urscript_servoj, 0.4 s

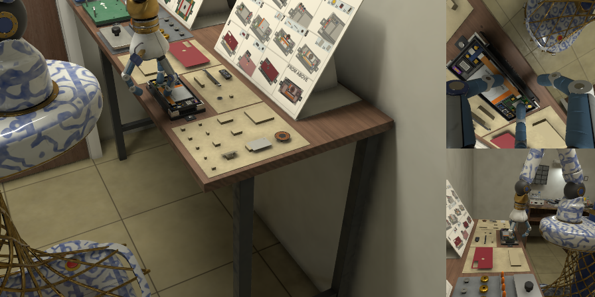R joints -11 25 0 138 -13 18 -89, 363 42 829, 2 -6 -100, -38 92 -7, 61, tips 0 -39 140, 34 19 140, -33 19 138. Torso joints 526. Base. Camera 37 -980 1436, 35 72 -60, 89 -45 -2
servoj([-0.1940, 0.4281, -0.0017, 2.4077, -0.2183, 0.3087, -1.5614])
rq_move(145)
set_thumb([0.000, -0.039, 0.140])
set_index([0.034, 0.019, 0.140])
set_middle([-0.033, 0.019, 0.138])
set_torso([0.526])
set_base([0.000, 0.000, 0.0000])

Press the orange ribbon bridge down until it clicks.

servoj([-0.1782, 0.4356, 0.0131, 2.3954, -0.2111, 0.3325, -1.5750])
rq_move(142)
set_thumb([0.000, -0.038, 0.142])
set_middle([-0.036, 0.020, 0.144])
set_torso([0.525])
set_base([0.000, 0.000, -0.0005])
